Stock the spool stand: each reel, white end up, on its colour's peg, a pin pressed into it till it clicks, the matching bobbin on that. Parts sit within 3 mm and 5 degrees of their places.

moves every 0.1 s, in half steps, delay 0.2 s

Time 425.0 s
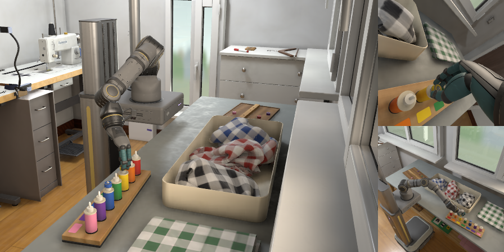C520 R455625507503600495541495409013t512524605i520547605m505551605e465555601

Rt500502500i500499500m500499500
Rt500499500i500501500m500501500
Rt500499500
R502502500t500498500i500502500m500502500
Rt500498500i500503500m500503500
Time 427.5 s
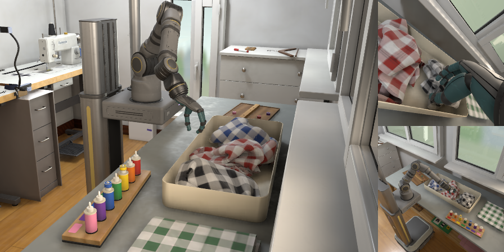C520 R511610552504600496580495440029t512518605i520560605m505560605e482524635

R608500603500468498500
R605500607500470498500
R600500610500468498500
R598500613500468500500
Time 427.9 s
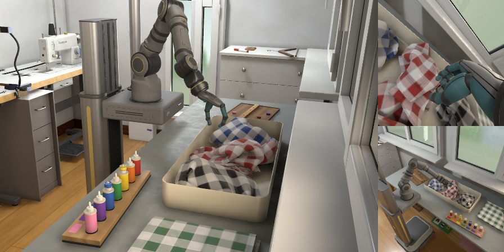C520 R529610569504600497589495455029t512518605i520560605m505560605e482521642

R595502614502468500500
R592502618502468500500e510496535
R587502621502468500500e512498536
R582502624500468500500
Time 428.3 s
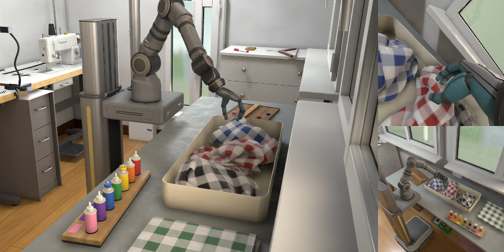C520 R543610585505600498595495469029t512518605i520560605m505560605e483519646

R578502627500468500500
R573502630500468500500
R568502632500466500500
R563502635500466498500
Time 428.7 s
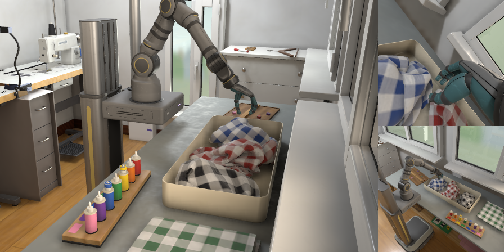C520 R558611608505600499599495489029t512518605i520560605m505560605e485519652

R559502636502466499500
R554502639502466499500
R548502640502466500500
R543502641500464500500
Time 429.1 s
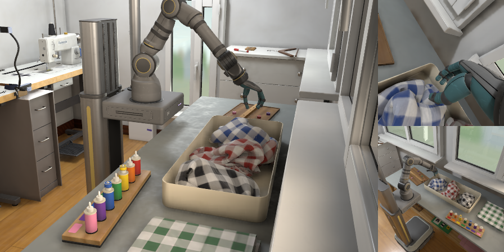C520 R568611630505600500600495508029t512518605i520560605m505560605e486519657

R541502642500464500500
R540502644500464500500e524512537
R538504644500464500500e527516540
R539508642502464500500
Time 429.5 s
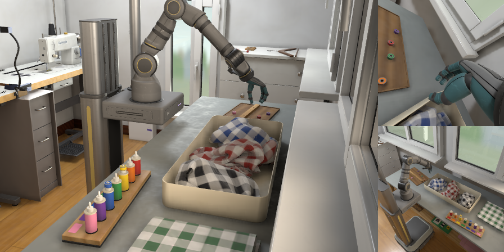C520 R576612653505600501596495528029t512518605i520560605m505560605e489521661

R537520641502464500500
R538530637502464499500
R535550630500464498500
R532570619500464498500
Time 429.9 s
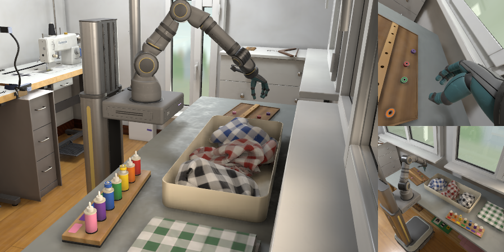C520 R581613674504600502590496544029t512518605i520560605m505560605e493523666

R527594599500464500500
R520610575502466500500e569582511
R513608547502474500500
R506592524
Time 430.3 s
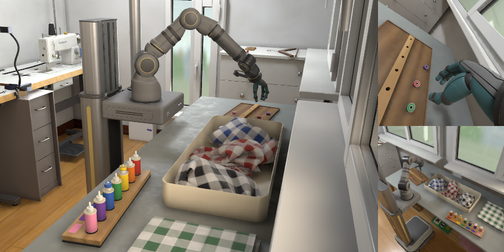C520 R586623695504600503579496562029t512518605i520560605m505560605e502532671

R502558509
hold
R500508498500500498500
hold
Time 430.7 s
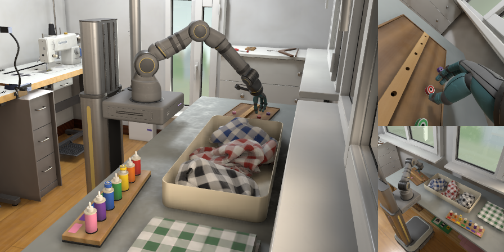C520 R588640701503600504571496570029t512518605i520560605m505560605e511544671

hold
hold
R500508498
R502518499
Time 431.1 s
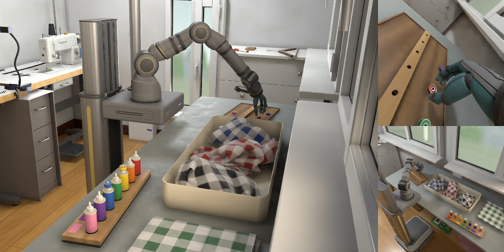C520 R588640701503600504571495570029t512518605i520560605m505560605e511544671

R502526499
R502526499
hold
hold
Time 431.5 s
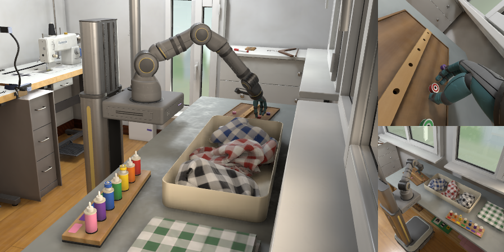C520 R589644701503600504571495570029t512518605i520560605m505560605e513546670

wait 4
R499502498t500500499
hold
Rt501500499
hold
R498500500t501500500
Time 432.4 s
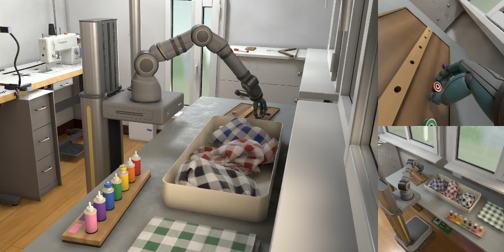C520 R589645701503600504571495570029t512519604i520560605m505560605e513547670

hold
Rt501500501
Rt500503501i500495500m500495500
hold
R500500498t500504500i500494500m500495500
Rt500505500i500494500m500495500
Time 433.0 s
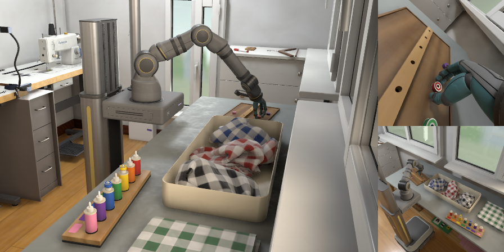C520 R588645701503600504571495570026t512519604i520558606m505558605e513547670

Rt500506500i500494500m500495500
Ri500494500m500495500
Rt500506500i500494500m500495500
Rt500503499i500498499m500499499
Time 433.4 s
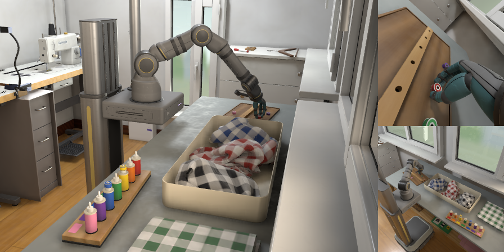C520 R588645701503600504571495570017t513522605i520552606m505553605e513547670

Rt501507498i499497499m500498499
Rt501511497i499496498m500497498
R500498498
R500494500i499495498m500496498
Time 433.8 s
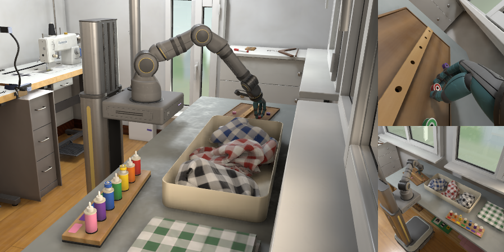C520 R588645701503600504571495570015t513523605i520550606m506551605e513547670

R500488500
R500478500
R499470498
R500460498
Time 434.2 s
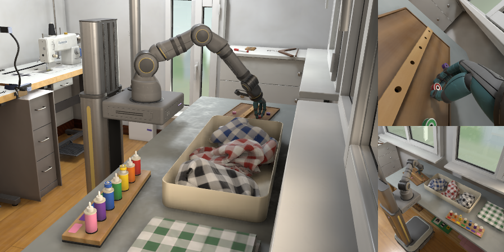C520 R588644701503600504571495570013t513524605i520549605m506551605e513546670

R500462498
R500474498
hold
R499496498
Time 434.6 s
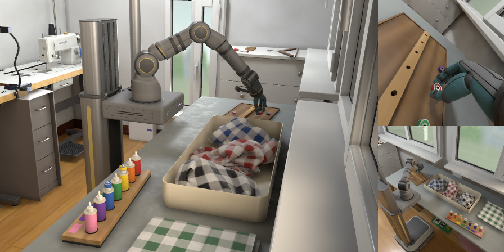C520 R589639701504600504571495570013t513524605i520549605m506551605e511543670

hold
hold
R499468496500502498500
R497436489500504498500
R494402476500508498500
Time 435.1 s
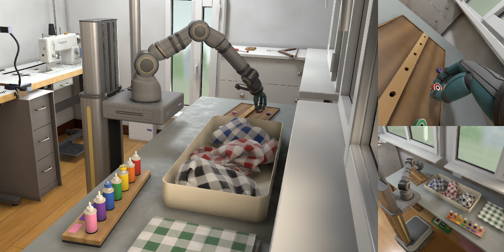C520 R588638701503600504571495570013t513524605i520549605m506551605e510542671

R488390458500512500500e445436505
R481394435500514502500
R476408414500516502500
R470428396500516500500
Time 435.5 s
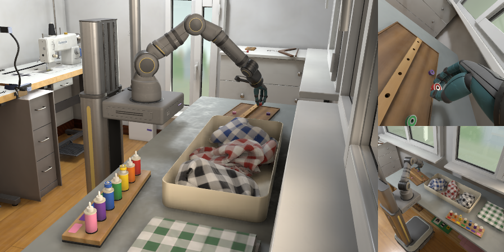C520 R587623697505600504574494567013t513524605i520549605m506551605e502532671

R467448383500518500500
R465468376500518500500
R464482373500518502500
R464492371500518502500
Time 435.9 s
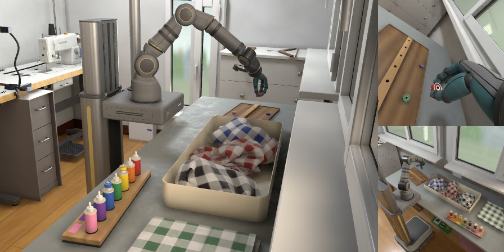C520 R583611680505600503580494559013t513524605i520549605m506551605e494524665

R464496371500520500500
R465498370500522500500
R463500369500522500500e488492472
R463500369500522500500
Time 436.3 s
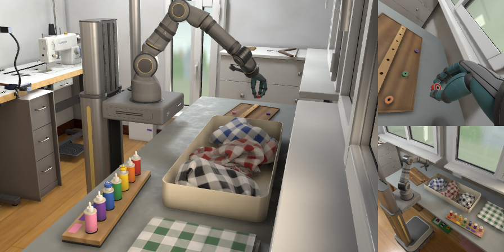C520 R577610660505600503586494551013t513524605i520549605m506551605e490522659

R460500372500522500500
R458500372500524500500
R455500375500524502500
R451500374500524502500
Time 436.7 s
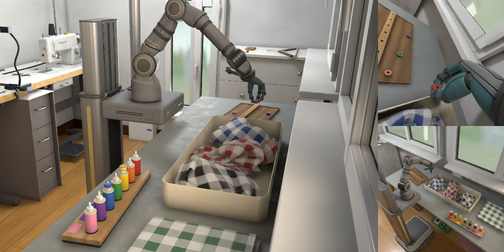C520 R571610638506600502592494539013t513524605i520549605m506551605e488521655

R446500377500524502500
R442500378500526500500
R439500382500526500500
R434500385500528500500
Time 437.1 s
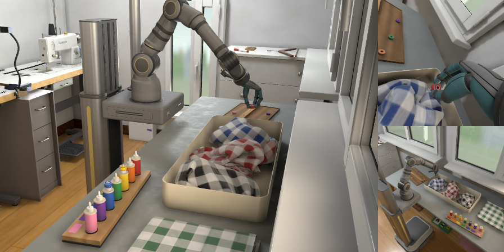C520 R563610618505600501596495526013t513524605i520549605m506551605e487521649

R432500386500528500500
R425500388500528500500e494504476
R422500392500528500500
R417500397500530502500
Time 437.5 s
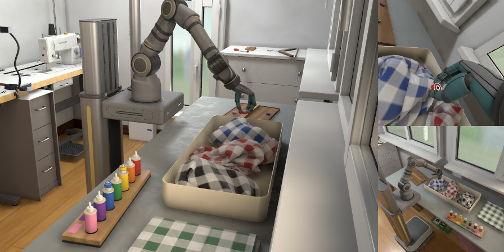C520 R552610599506600501599494511013t513524605i520549605m506551605e485521644

R414500400500532502500
R406500404500532500500
R403500408500534500500
R398500413500534500500
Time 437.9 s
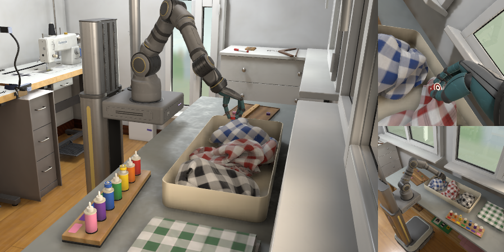C520 R539610582505600500600495494013t513524605i520549605m506551605e484522640

R397500419500536500500
R391502423500536500500
R390502427500538502500
R387502433500538502500
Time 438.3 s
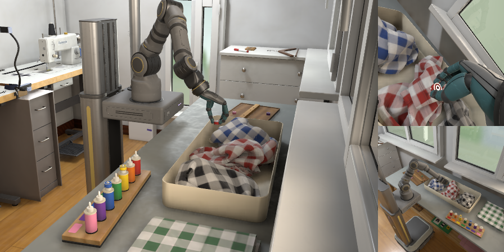C520 R522610568506600499597494475013t513524605i520549605m506551605e481522636

R385502434500540502500
R382502437500540500500e487508476
R382502437500542500500
R384500438498542500500
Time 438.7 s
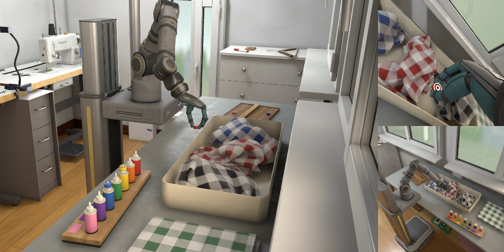C520 R504610556505600498589495454013t513524605i520549605m506551605e477523632

R386502438500542502500
R384504438500544502500
R384508438500544500500
R386518438500544500500
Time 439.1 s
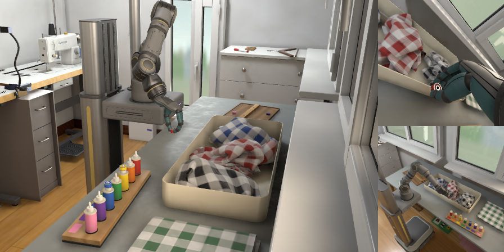C520 R484611546505600497576495435013t513524605i520549605m506551605e475526627

R392528444500542500500
R414544456500530502500
R440550468
R469540484498506501500
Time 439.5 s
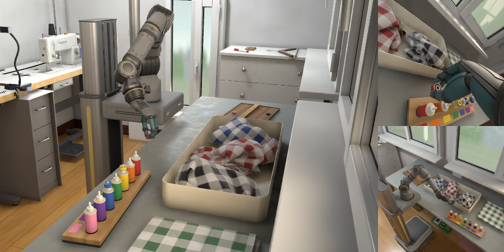C520 R466614536504600497558495418013t513524605i520549605m506551605e473531619

R487522493
hold
R502500500500500500500t501510497m499497499
hold
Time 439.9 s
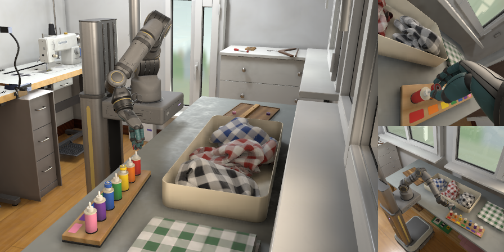C520 R460620533503600496554494416013t513524605i520549605m506551605e471534615

hold
hold
hold
hold
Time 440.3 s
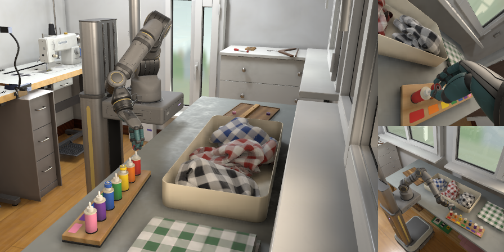C520 R460620533503600496554495416013t513525604i520550605m505551605e471534615

R502498500
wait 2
R501504502
R501508502
R501512502
R502514500
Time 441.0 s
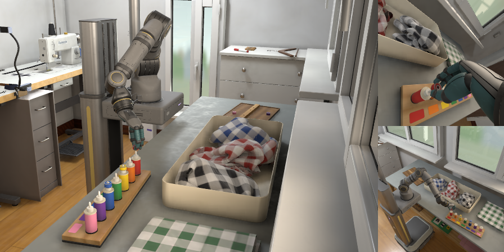C520 R460620533503600496554495416013t513525604i520550605m505551605e471534615

R502514500
R502516500t500509498
R500516500
R500518500
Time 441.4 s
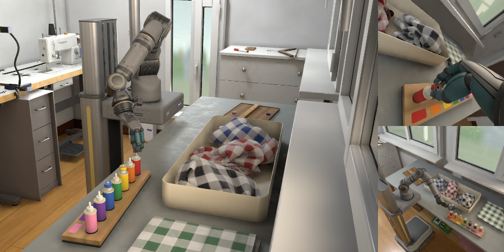C520 R460623533503600496554495416013t513525604i520550605m505551605e471535615

hold
hold
hold
hold
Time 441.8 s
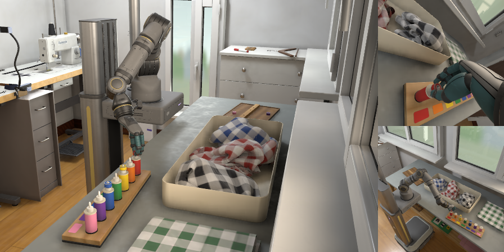C520 R460625533503600496554495416013t513525605i520549605m505551605e471536614

R502500500t500504499i499497499m500498499
R502502500t501500500i500499500m500499500
Rt500499500i500501500m500501500
Rt500499500i500502500m500502500
Rt500498500i500503500m500503500
Rt500497500i500503500m500503500
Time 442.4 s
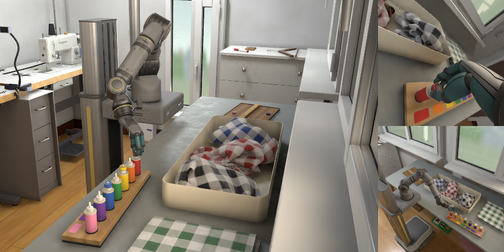C520 R460625533503600496554495416016t513523605i521551606m505553605e471536614

Rt500494500i500509500m500507500
R500496500t500496500
R502476500
R507452504500496498500
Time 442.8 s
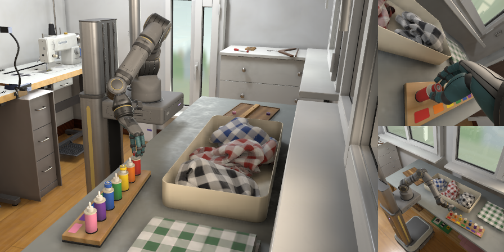C520 R460625533503600496554495416025t513519605i521556606m505557605e471536614

R526430513504484493500m501500500e504474526
R549422525509470490500
R575432537512460486500
R595450548514456485500
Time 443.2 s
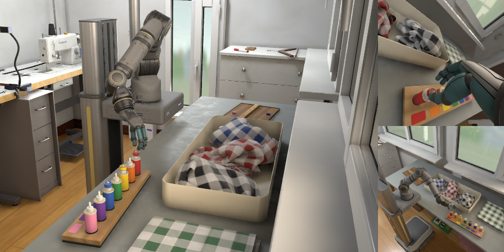C520 R463616535506600497559494420030t512518605i520560606m505560605e472532617

R610472556516454485500
R619486559516454487500
R627496563515454489500
R629498563513454491500
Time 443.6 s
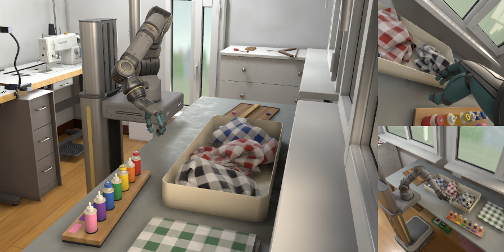C520 R480610544513599508577495436030t512518605i520560606m506560605e473529620

R630500565513454491500
R630500567512456493500
R629500571512458495500
R628500573511462497500e541506518
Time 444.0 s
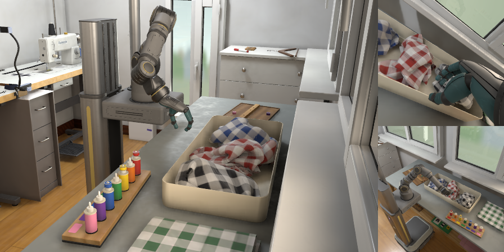C520 R501610555515597519591494458030t512518605i520560606m506560605e477529623

R627500577509464496500
R622502580509466498500
R618500587507468498500
R615500593504472499500
